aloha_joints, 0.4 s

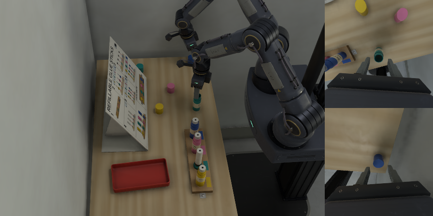R joints 20 37 -13 101 -27 48 -21, 364 -422 65, -26 -5 -97, 20 -98 0, 52. L joints -54 57 -13 92 -5 45 26, 377 -122 116, 0 0 -100, -39 -92 0, 52. Torso joints 557. Base. Camera 636 1059 1430, -6 -64 -77, -100 7 1
[-0.939, 1.002, -0.223, 1.610, -0.081, 0.793, 0.460, 0.47, 0.348, 0.639, -0.226, 1.759, -0.469, 0.840, -0.361, 0.48, 0.557, 0.000, 0.000, 0.000]

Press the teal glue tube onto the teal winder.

[-0.917, 1.081, -0.219, 1.615, -0.082, 0.708, 0.459, 0.47, 0.348, 0.639, -0.226, 1.759, -0.468, 0.840, -0.361, 0.48, 0.557, 0.000, 0.000, 0.001]
